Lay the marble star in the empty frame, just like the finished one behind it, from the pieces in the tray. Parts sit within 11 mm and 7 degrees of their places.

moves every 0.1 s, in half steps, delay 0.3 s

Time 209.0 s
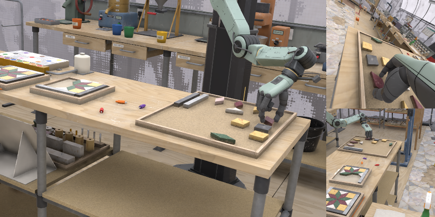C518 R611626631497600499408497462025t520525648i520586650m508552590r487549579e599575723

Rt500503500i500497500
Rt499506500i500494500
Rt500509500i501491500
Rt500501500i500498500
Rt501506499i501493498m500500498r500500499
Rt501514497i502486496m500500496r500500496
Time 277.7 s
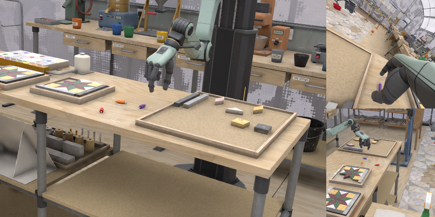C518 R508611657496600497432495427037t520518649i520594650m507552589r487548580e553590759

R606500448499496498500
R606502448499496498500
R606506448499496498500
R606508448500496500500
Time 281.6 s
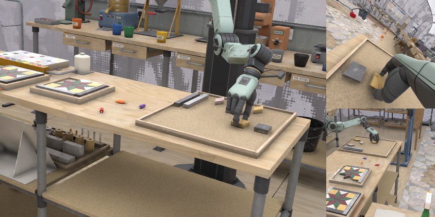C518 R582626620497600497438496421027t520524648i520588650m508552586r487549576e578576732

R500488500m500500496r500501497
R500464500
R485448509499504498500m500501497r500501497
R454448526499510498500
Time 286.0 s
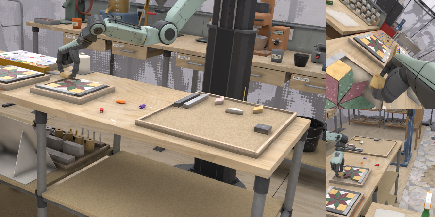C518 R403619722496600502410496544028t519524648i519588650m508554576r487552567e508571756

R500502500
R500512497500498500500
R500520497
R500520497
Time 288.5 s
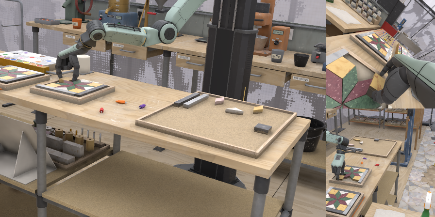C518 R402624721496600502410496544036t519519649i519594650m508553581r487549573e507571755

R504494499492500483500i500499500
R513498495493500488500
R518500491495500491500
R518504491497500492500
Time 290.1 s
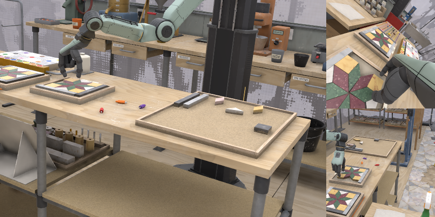C518 R408619718509599496411510544035t519519649i520592650m508553589r487549579e505569755

R502496499
R500498500501500502500
R500498500501500502500
hold
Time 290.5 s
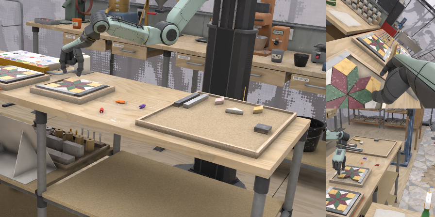C518 R408616718498600502410497544035t519519649i519593650m508553589r487549580e510572754

hold
hold
Ri501502500m499500501
Rt500493502i502510502m499501514
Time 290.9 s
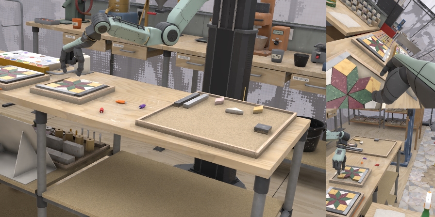C518 R408616718496600502410496544035t519519649i519593650m508553589r487549580e510572754

Rt500482501i505519501m498512537
Rt500474499i509525499m499545554
Rt501477498i507521498m501562544
Rt501485498i506512498m502552520
Ri503505499m502529502
Rm501515500
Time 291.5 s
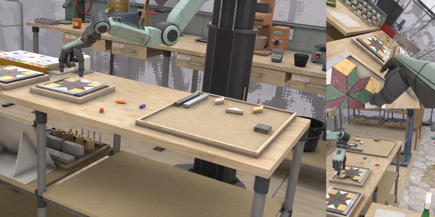C518 R408616718496600502410496544069t519502650i524612651m506566629r487549580e510572754

hold
hold
Rm500501500
hold
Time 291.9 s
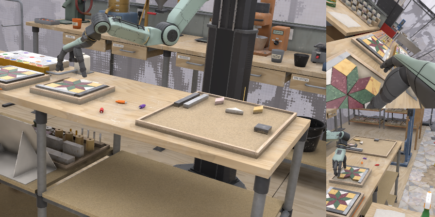C518 R408616718496600502410496544116t520487648i530625649m508619649r487549580e510572754

R503500500500498500500t499506501i500496501m500499500
R519496495500490500500t499509501i500493501m500495500
R540492486498482501500t500511501i500491501m500492500
R566488477497472500500t500511500i500490500m500490500
R586486471497462500500t500511500i500490500m500490500
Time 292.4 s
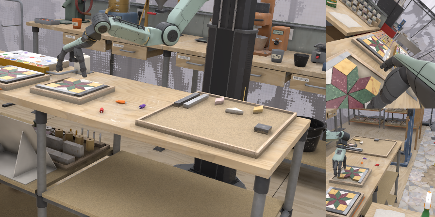C518 R408616718496600502410496544116t520489648i531624650m508625650r487549580e511573754

R597486468497456500500t500511500i500490500m500489500
R604490464497452500500t500510500i500491500m500489500
R606492463497452500500t500511500i500490500m500489500
R606494463496452498500t500511500i500490500m500489500
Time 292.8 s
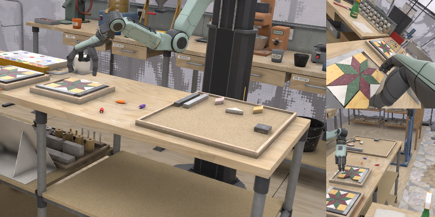C518 R424613713495600500402496520087t520505649i530609650m508613650r487549580e522581759

R607498462498450497500t500509500i500490500m500489500
R607500462498450497500t500502500i500496500m500494500
R606500463496452495500t500501500i500495500m500495500
R607500462496450495500t500498500i500498500m500499500
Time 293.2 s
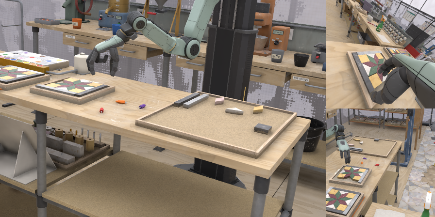C518 R444611706496600496401495488064t520517649i530598650m508600650r487549580e537589767

R607500462496450495500t500504499i500496499m500497499r500500499
R607502462496450495500t499500500i500498500m500498500r500500499
R607502462496450495500t500501500m500499500
R606502460498452494500t500507499i500496499m500496499r500500499
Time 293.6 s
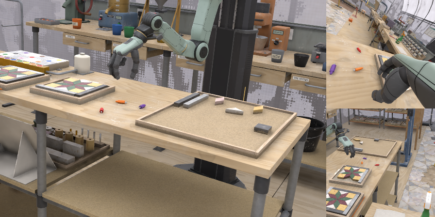C518 R471611696499600494415496448054t520520649i530591650m508593650r487549580e548592774

R604502462499452496500t500502500i501500500m500499500r500500501
R606500460499450496500i500501500r500500501
R607500462498450494500
R606502460498450494500i500501500
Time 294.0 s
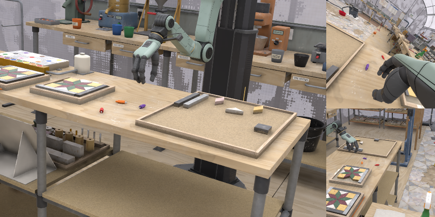C518 R495611688504600493439497421045t520524648i530587650m508589649r487549579e555594779

R606502460498450494500
R606500460499450493500
R606502460499452493500
R608504459501452494500
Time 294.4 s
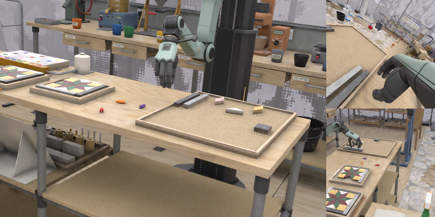C518 R519611680508600495473497404048t519523649i531590650m508590650r487549580e557594779

R608504459501450494500
R608506459501450494500
R605508459501452494500
R603510460501452494500
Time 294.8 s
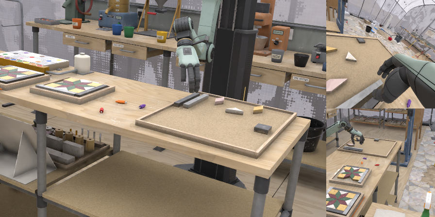C518 R542612671512599499510498400048t519523649i531590650m508590650r487549580e557593774

R597512462501456494500
R588512467501460494500
R575512472500466497500
R562514475500472497500
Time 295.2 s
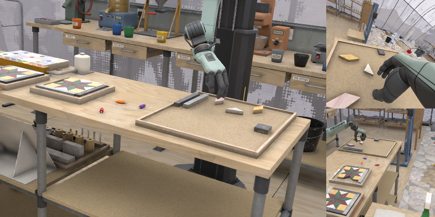C518 R565614663514599505545498411048t519523649i531590650m508590650r487549580e557591764

R546512482500480497500
R531508488500486497500
R518504494
R508502497499498498500
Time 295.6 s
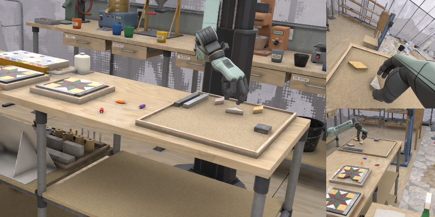C518 R581617658514599510565498424048t519523649i531590650m508590650r487549580e559588754

hold
hold
hold
R500514500
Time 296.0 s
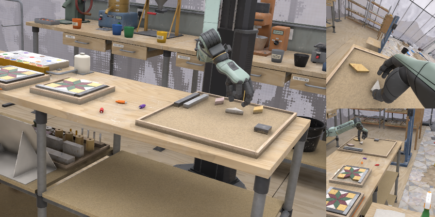C518 R584617656514598510569497428048t519523649i531590650m508590650r487549580e560587751

R502528499
R502532499500498500500
R500530500
R500524500
R500516500
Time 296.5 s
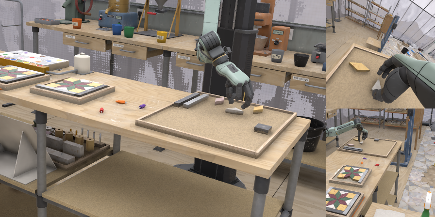C518 R585620656514598510569497427048t519523649i531590650m508590650r487549580e560588752

R500508500
hold
R500500500
hold
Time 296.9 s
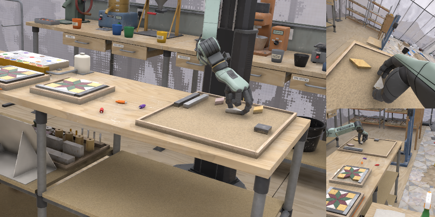C518 R585626656514598510569497428048t519523649i531590650m508590650r487549580e560588752

hold
Rt500503500i500496500m500496500
Rt500507500i500492500m500493500
Rt500510500i500490500m500490500
Rt500510500i500494500m500495500
Rt500498500i500494500m500500499
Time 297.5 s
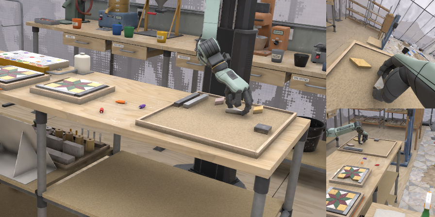C518 R585626656514598510569497428045t519524649i531588650m508588650r487549580e560588752

Rt501506498i499497499m500496498r500500499
Rt501514496i499494498m500492497r500500496
Rt502519496i499494498m500491498
Rt501516496r500500496
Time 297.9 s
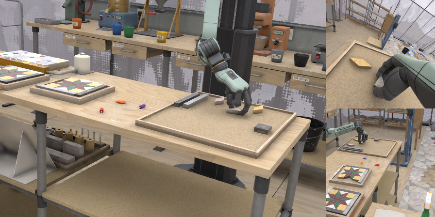C518 R585626656514598510569497428035t519528649i531580650m508583650r487549580e560588753

Rt501516496i499493498m500490497r500500497
Rt501516496i498492498m500488496r500500497
Rr500500497
R500488500t501516496r500501497
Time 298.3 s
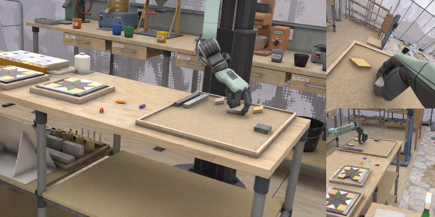C518 R585626656514598510569497428030t520532648i531579650m508583650r487549575e560588752

R498464501t501517496r500501497
R479448506500506500500m500488496r500501497
R445448515500514500500t501518495r500501497
R412458523502522499500i499492498r500501498
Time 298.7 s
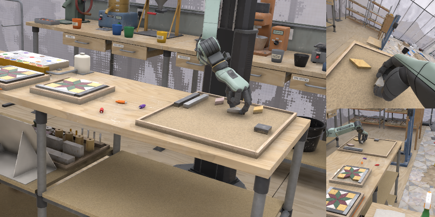C518 R585624656514598510569497428029t520532648i531578649m508582650r487549571e560588752

R391470529502528499500
R381482532500532500500
R376490533500532500500
R378494532501532502500
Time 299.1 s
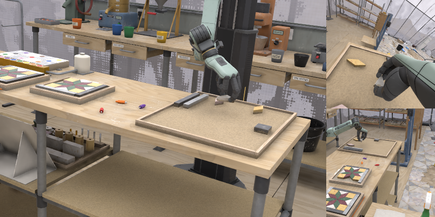C518 R570614660516598508560497420029t520532648i531577649m508582650r487551568e557588754

R378496532501532502500i498494498m499487495r500501499
R376498533501532502500
R376500533501534502500
R378500532501534502500
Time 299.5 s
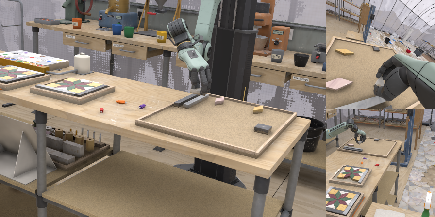C518 R547611666518598504541496409028t520532648i531577649m508582650r487551568e552590762

R378500532501532502500
R378500532501532502500
R375500532502532503500
R375502532502532503500
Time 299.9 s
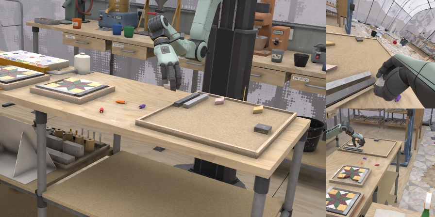C518 R517611674519598499513496401028t520533648i531577649m507582650r487552567e546591766

R376502533501534502500
R378500532500534503500
R376500533500532503500
R375500532501532502500
